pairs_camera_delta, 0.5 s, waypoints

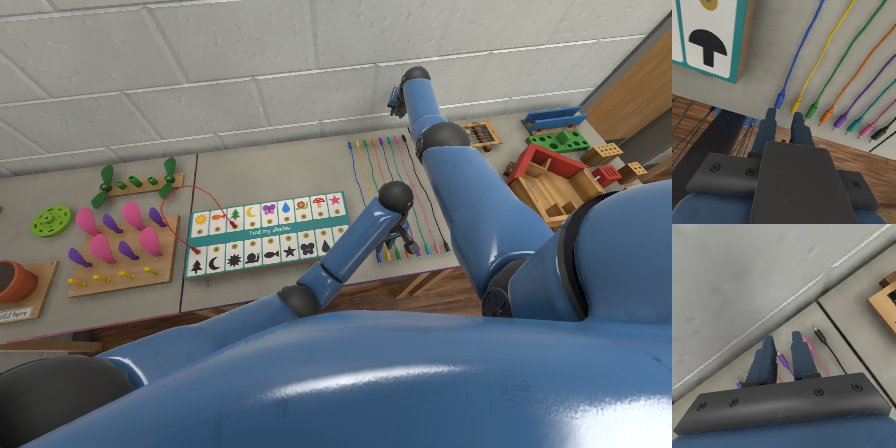R 227 -413 931, 1 -6 100, 96 30 0, 23. L 139 63 740, 3 54 84, 94 -29 15, 23. Base. Camera 768, -1 -46 -89

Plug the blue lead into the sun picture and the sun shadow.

R: position x=-7 y=-1 z=-3 rotation rx=+0.1 ry=+0.4 rz=-0.2 | L: position x=-6 y=+0 z=-2 rotation rx=+0.1 ry=+0.4 rz=-0.2 | base forward=+0 left=+2 turn_left=+0.2
